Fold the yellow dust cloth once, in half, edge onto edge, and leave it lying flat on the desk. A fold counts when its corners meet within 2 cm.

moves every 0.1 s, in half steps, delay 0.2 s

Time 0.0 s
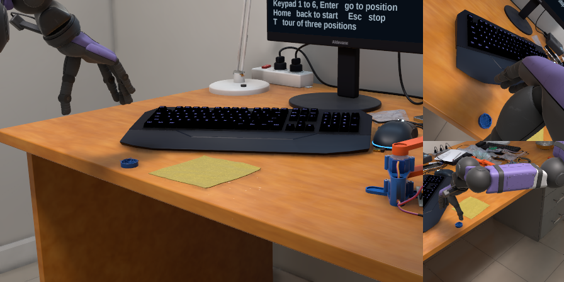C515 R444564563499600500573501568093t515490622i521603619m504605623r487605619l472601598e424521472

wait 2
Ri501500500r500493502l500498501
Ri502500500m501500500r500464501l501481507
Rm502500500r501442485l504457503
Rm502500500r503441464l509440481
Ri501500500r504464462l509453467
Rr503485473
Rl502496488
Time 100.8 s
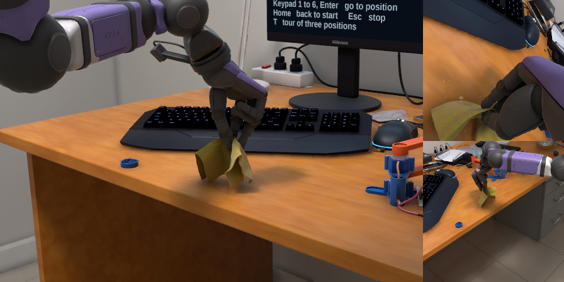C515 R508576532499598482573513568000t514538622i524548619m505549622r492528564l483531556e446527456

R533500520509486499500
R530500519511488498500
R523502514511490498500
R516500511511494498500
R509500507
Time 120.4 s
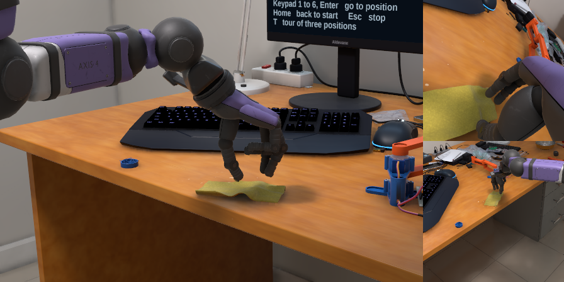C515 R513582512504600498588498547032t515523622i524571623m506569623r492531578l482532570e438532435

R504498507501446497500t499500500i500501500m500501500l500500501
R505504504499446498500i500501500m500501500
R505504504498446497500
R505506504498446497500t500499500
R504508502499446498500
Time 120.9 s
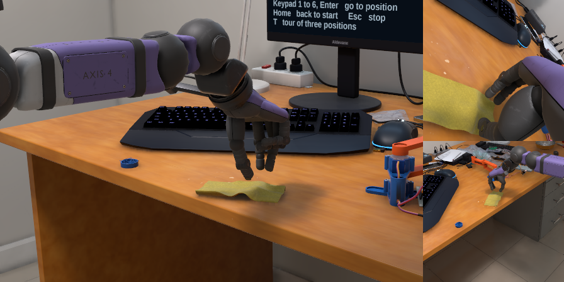C515 R515582513509600498554497584030t515525622i524570623m506570623r492532578l482532570e437532432

R504508502499448498500
R503508501499450498500
R503508501499454498500
R504508502499460498500
R501508502499464498500
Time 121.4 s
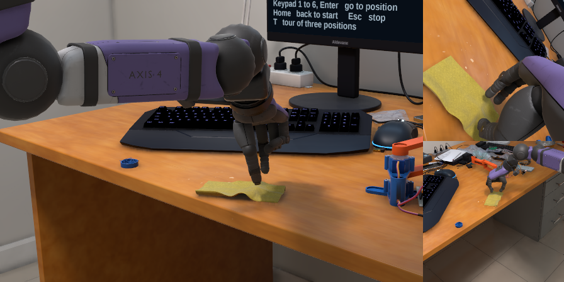C515 R516584513512599501509497600030t515525622i524571623m506570623r492532578l482532570e450530437

R501506502499468498500
R503504501498472501500
R500502500498478501500
R502502499500484500500
R499502498500490500500
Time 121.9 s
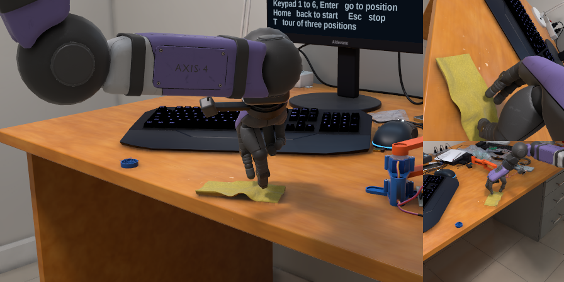C515 R516585514513599504481499598030t515525622i524571623m506570623r492531578l482532570e461527440

hold
hold
hold
R501504502
R501508502
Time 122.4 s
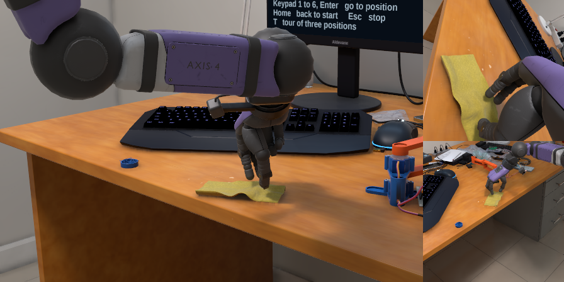C515 R516586513513599504477499597030t515525622i524571623m506570623r492531578l482532570e463527441

R500508500
R500508500
R500510500
R500510500
R500508500
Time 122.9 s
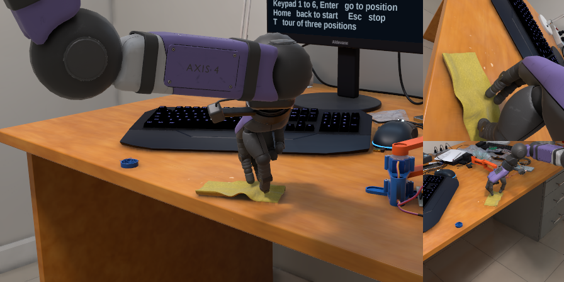C515 R516588514513599504477499597030t515525622i524571623m506570623r492531578l482532570e463527441

R500508500
R500510500
R500510500
R500510500i500499500
R500500500t501502500m500499500
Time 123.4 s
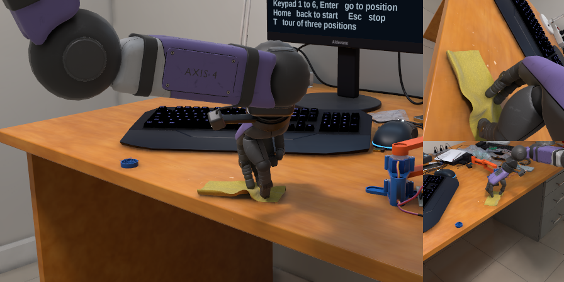C515 R516590514513599504477499597030t515525621i524571623m506570623r492531578l482532570e462527441

Rt501506499i499497499m500497499r500499498l501500498
Rt501510498i499496499m500496499r500499496l502499496
Rm500496499r500499496
Ri500498500r500499496l502499496
Rt500503500i500498500m500498500r500499496l502499496
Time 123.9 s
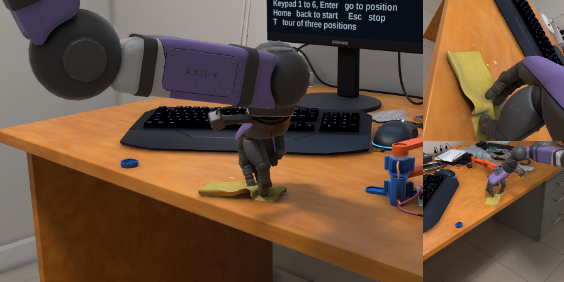C515 R516590514513599504477499597018t516533620i523567622m506566622r492531575l483531567e463527441

Rt500498501i500499500m500500501r500499496l501499496
R500502500r500499496l501500497
R500504500t499497501r500499496l500501499
Rt499497501i500501501r500500498l500501501
Rm500501500r499501501l500501503
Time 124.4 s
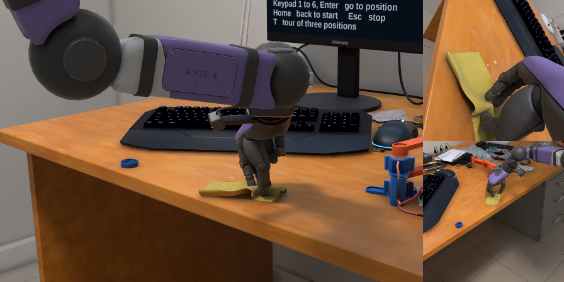C515 R516590514513599504477499597017t516533620i523565622m506565622r492529570l483530561e463527441

Rt500497501r499501502l500501504
Ri501501500r500501503l500501504
R499504498l500501504
Rr500500502
R499504498502500499500l500500503
hold
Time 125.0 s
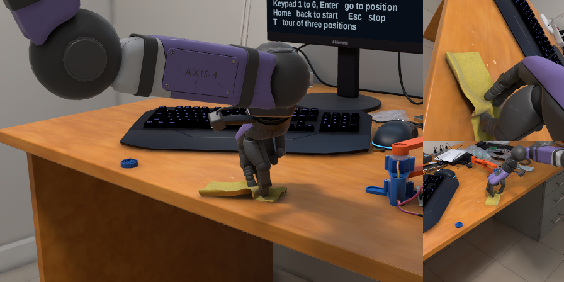C515 R516590514513599505477499597018t515532621i524565623m506566622r492530574l482532566e462527441

Rr500500501
hold
Rt499497501l500501501
Rt499494501i499500500m499501500
Rt498487501i499503500m498503500
Rt498487501
Rt498487501i498503501
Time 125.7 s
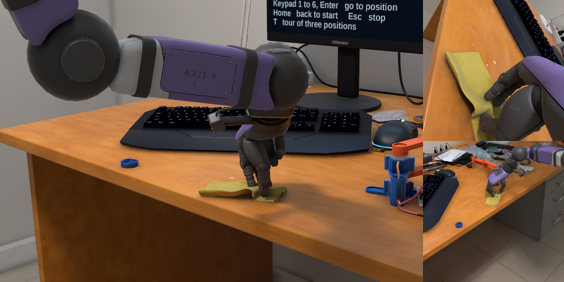C515 R516590514513599505477498597025t514527621i523567622m505568622r492530576l482532568e462527441

Ri498500500
Rt500493501i499501500
hold
R498504497
R498504497501500502500
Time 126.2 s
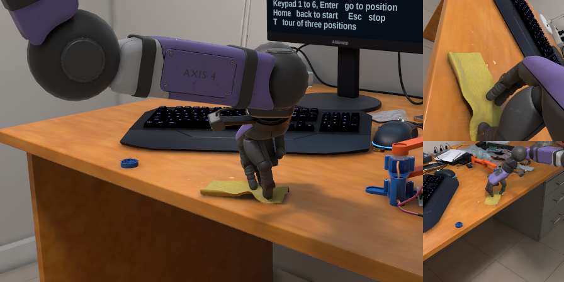C515 R516590514514599505477498597033t513520621i521568623m504569622r492530576l482532568e462527441

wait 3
R499502498
R499500498
R499496498
R499490498
R498486501
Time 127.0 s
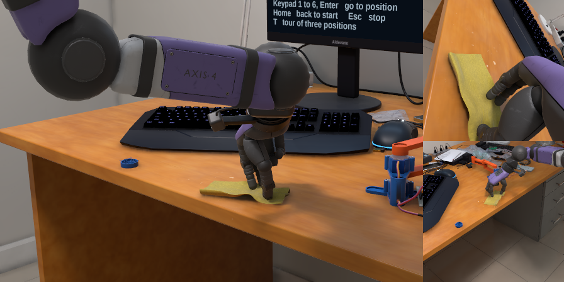C515 R516590514513599506477498597037t513517622i521569623m504569622r492530576l482532568e462527441

R497484502t500499500
R494482501m500500501
R496484500
hold
R500498500
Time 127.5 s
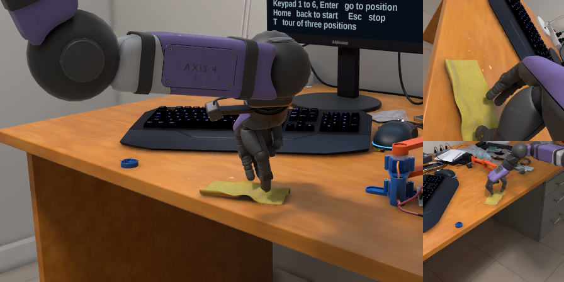C515 R515585514513599506477497597038t513516622i521569623m504569623r492530576l482532568e462527441

hold
Rt502504500i502505500m501505499r500501502l500500502
R500492500500504500500t502495500i502515500m502515499
R500482500499510503500t502489500i502520500m502520500
R496470498499516505500m501515500
R494460494499522505500
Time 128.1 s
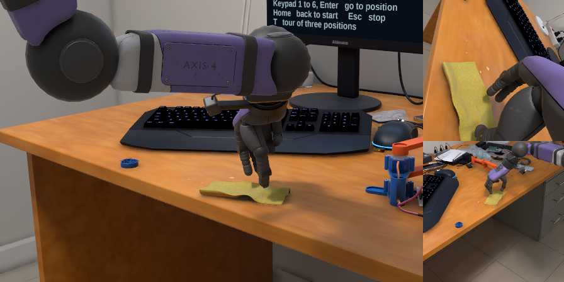C515 R515583514512599505480497598056t515512622i523583623m506583623r492531578l482532570e461527440

R488450488500528507500
R482442485498532508500
R478444478498534508500
R477458481500528507500
R486480488499516505500
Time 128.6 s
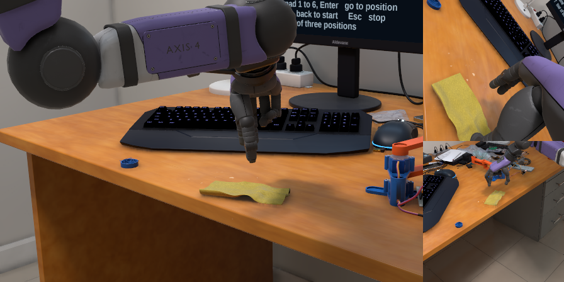C515 R511569510507600502507498600069t515506622i524590623m506590623r492531578l482532570e456529438

hold
hold
hold
hold
hold
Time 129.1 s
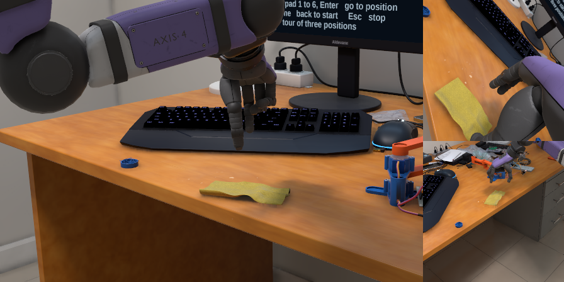C515 R510567509505600501514499599069t515506622i524590623m506590623r492531578l482532570e454529437

hold
hold
hold
hold
hold
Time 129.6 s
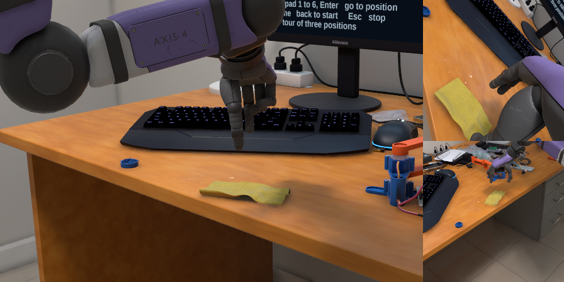C515 R510567509505600501514499599069t515506622i524590623m506590623r492531578l482532570e454529437

hold
hold
hold
hold
hold
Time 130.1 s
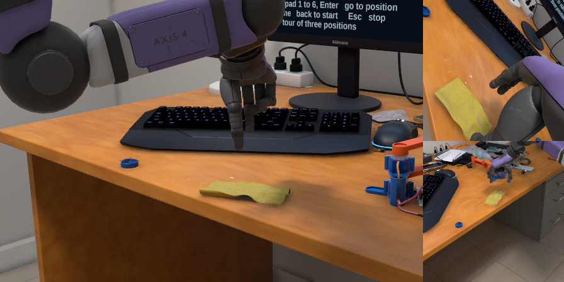C515 R510567509505600501514499599069t515506622i524590623m506590623r492531578l482532570e454529437

done
